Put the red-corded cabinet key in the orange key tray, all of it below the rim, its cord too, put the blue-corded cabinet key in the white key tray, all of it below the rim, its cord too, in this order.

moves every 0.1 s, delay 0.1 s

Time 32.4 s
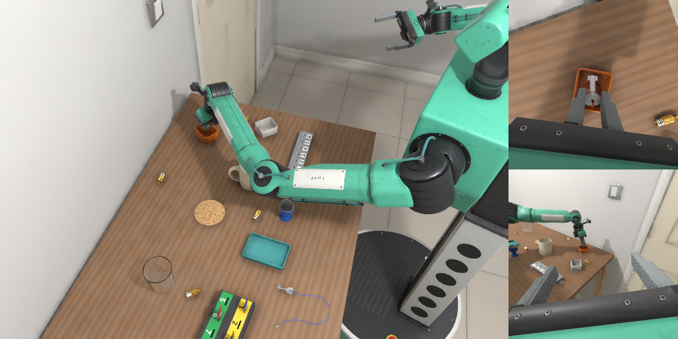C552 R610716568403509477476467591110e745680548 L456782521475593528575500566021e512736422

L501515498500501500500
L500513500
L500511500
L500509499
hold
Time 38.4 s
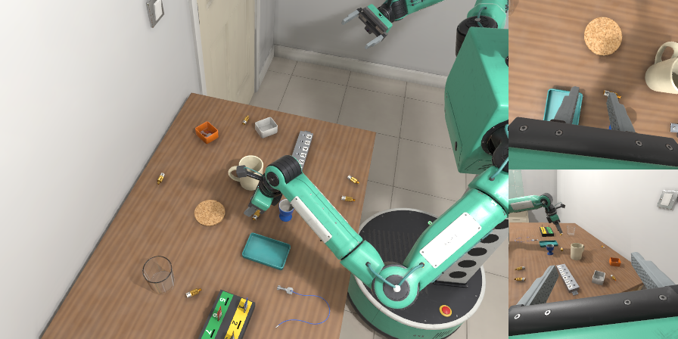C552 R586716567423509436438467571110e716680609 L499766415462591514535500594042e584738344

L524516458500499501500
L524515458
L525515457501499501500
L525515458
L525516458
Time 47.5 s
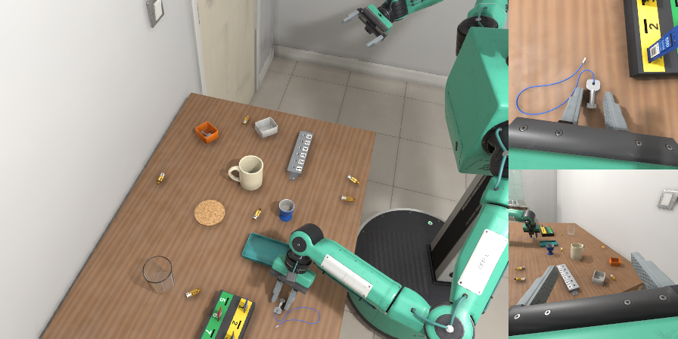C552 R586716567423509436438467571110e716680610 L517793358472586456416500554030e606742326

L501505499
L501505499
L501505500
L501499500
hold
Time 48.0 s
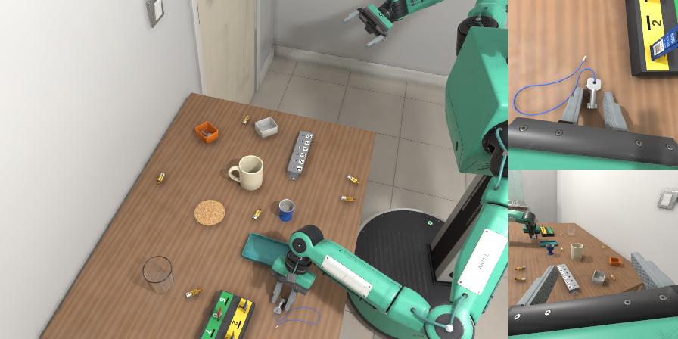C552 R586716567423509436438467571110e715680610 L517794358472585456416500554030e606742326

hold
hold
hold
hold
L500499499500500500470
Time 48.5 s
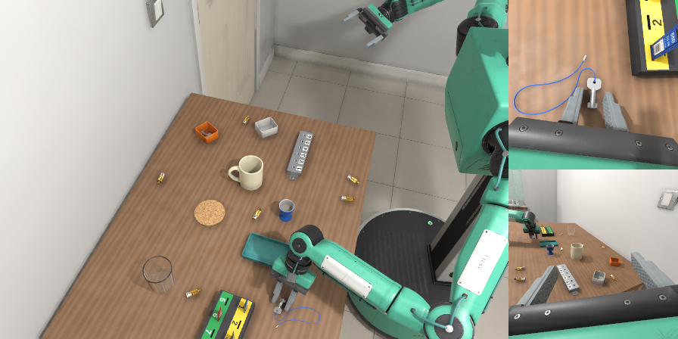C552 R586716567423509436438467571110e716680609 L517794358472586456416500554030e606742326

hold
hold
L501499500
hold
hold
hold
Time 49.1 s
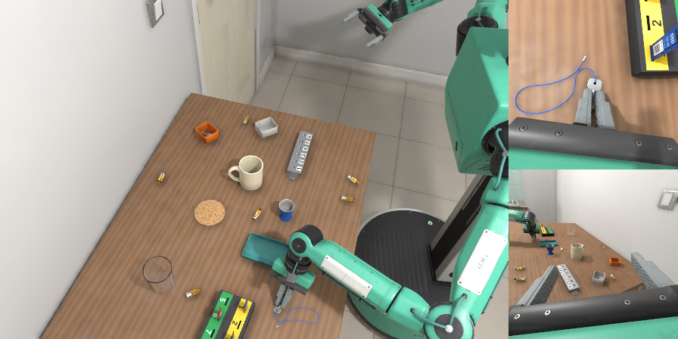C552 R586716567423509436438467571110e716680609 L517794358472586456416500554006e606742326

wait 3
L501490499500501501500
L502480499500503501500
L503466497500506500500
L503456495500509500500
L503451493500510500500
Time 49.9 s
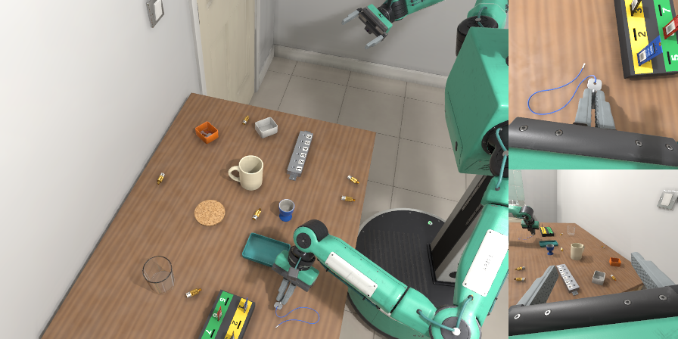C552 R586716567423509436438467571110e716680609 L518783357468585458420500560006e607738323

L503449492500509499500
L503448490500509499500
L503449489500510500500
L503450489501510500500
L503449489501510500500
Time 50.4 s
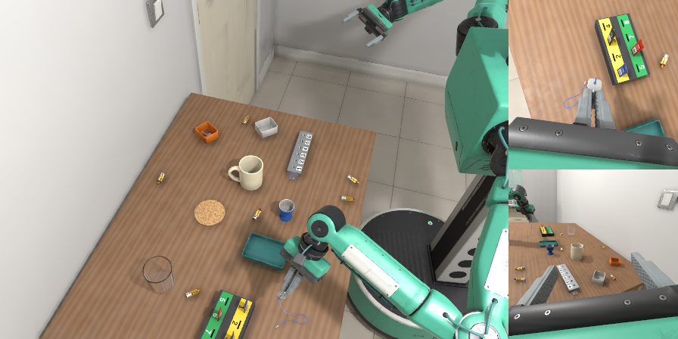C552 R586716567423509436438467571110e716680610 L519752352461586466434500575006e611721313

L503449490500510500500
L503450491500510500500
L502454492500509500500
L502458493500509500500
L502459497500510500500
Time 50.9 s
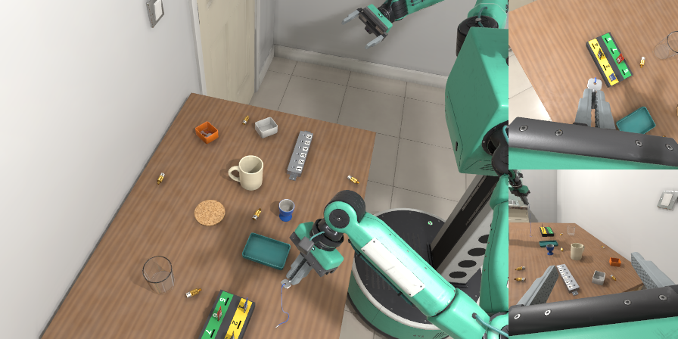C552 R586716567423509436438467571110e715680610 L520728348456586473448499585006e614712309

L502460501500510500500
L502459507500510500500
L501457512500509500500
L501456518500509500500e478488509
L501458523500510500500e479478508
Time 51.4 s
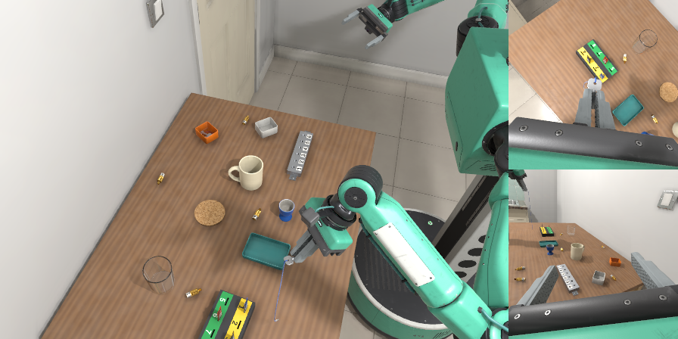C552 R586716567423509437438467571110e715679610 L520703353451586483467499594006e607706311

L501462528500510500500e481475507
L501469533500510501500e482475508
L501480538500510501500e482481510
L500489543500510500500e481486511
L500496546500510500500e480489513
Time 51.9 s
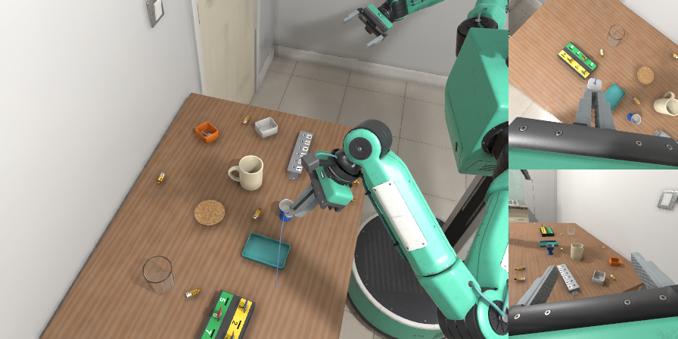C552 R586716567423509436438467571110e716680609 L520689372449586492485500599006e596694316

L500498548501510500500e477492517
Re498499501 L500499550501510500500e478489518
L500500551500510500500e476488521
L501499550500510500500
L500499550501510500500
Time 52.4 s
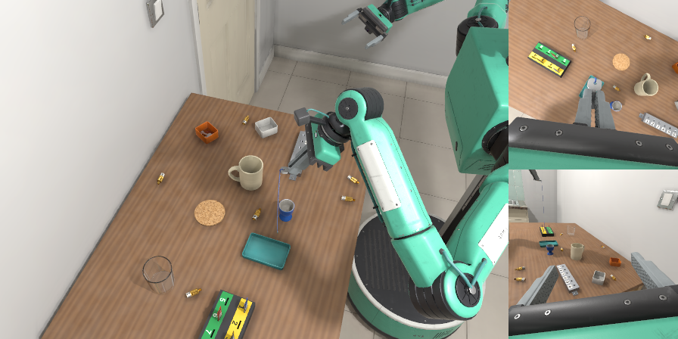C552 R586716567423509436438467571110e716680610 L520689400448586502504500600006e583689327

L500499550501510500500e476494526
L500500550500510500500e479487525
L500499549500510501500e479489528
L500499549500510501500e478494531
L499499550501510500500
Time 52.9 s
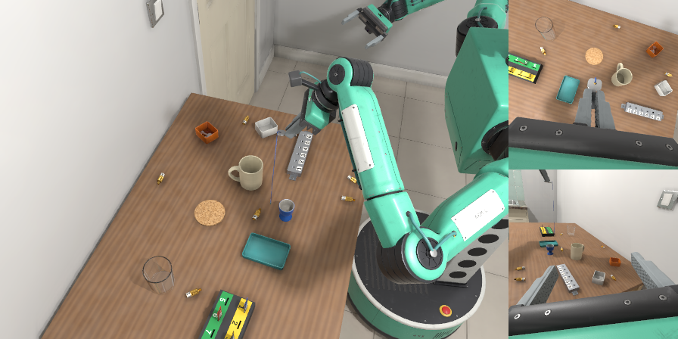C552 R586716567423509436438467571110e716680609 L519689426450586511521500598006e573684339

L499499549501510500500
L499500549500510500500
L499499549500510501500
L500499550501510501500
L500499549501510500500
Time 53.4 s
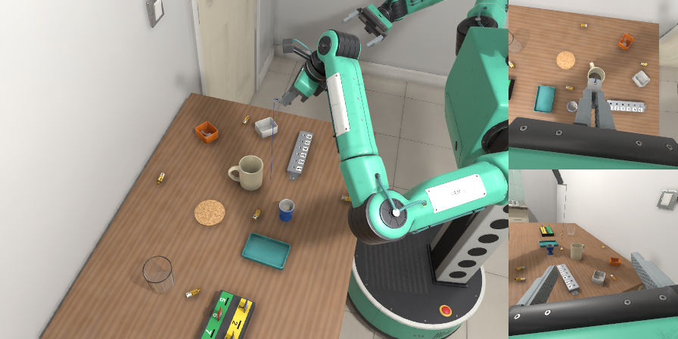C552 R586716567423509436438467571110e716679609 L518689457453586522541500591006e560682363

L499499549500510500500
L499499550500510500500
L499498549501510501500
L499498549501510501500
L499498548500510499500
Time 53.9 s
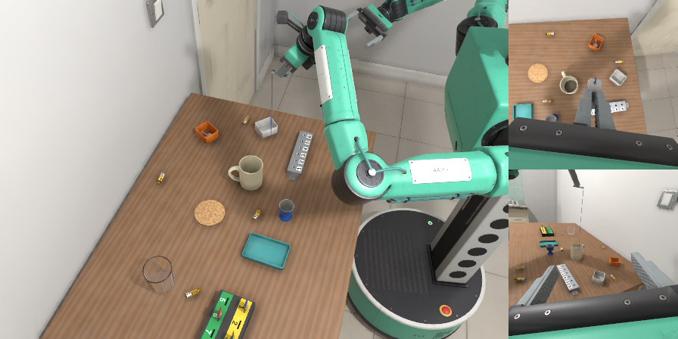C552 R586716567423509436438467571110e716679609 L517689486458586530558500581006e554680386

L499498548499510498500
L499498546498510498500
L499499542498510498500
L498502536498510498500
L498507531498510498500
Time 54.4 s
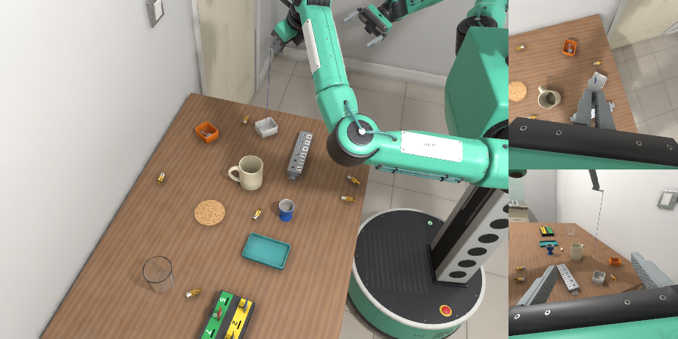C552 R586716567423509436438467571110e716679609 L515689509468589533571500570006e554677405

L499516526498510498500
L499525521498510498500
L499527516498510499500
L499525511498509499500
L499516506497509498500
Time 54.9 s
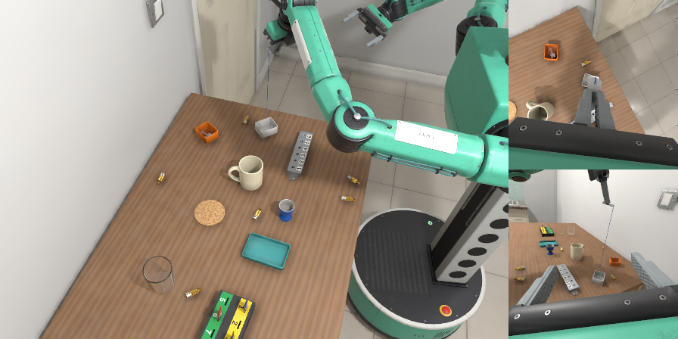C552 R586716567423509436438467571110e716679609 L514702522479591534584500554006e556682420

L500508502497509498500
L500502500499506499500
L501500499
hold
hold
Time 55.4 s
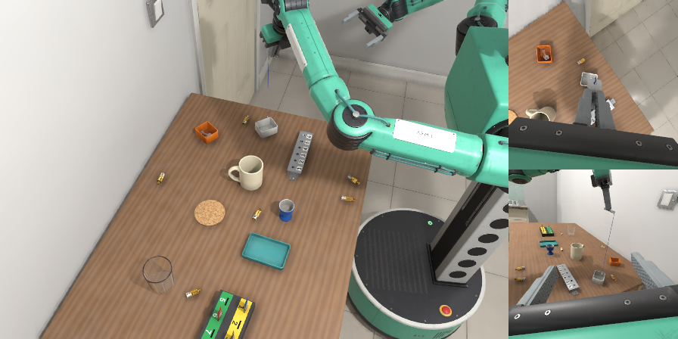C552 R586716567423509436438467571110e716679609 L514705523484593534589499546006e556682423

hold
hold
hold
hold
hold
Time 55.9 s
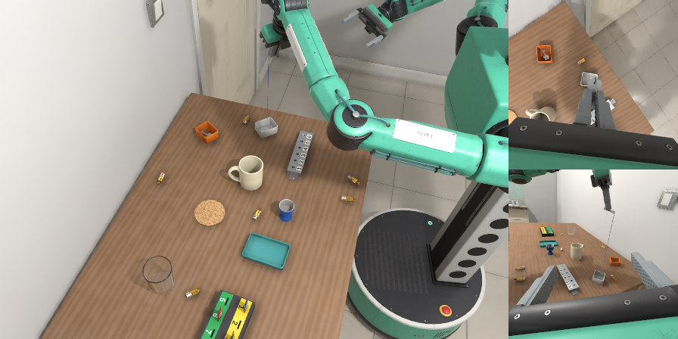C552 R586716567423509436438467571110e716679609 L514705523484593534589499546006e556682423

hold
hold
hold
hold
hold
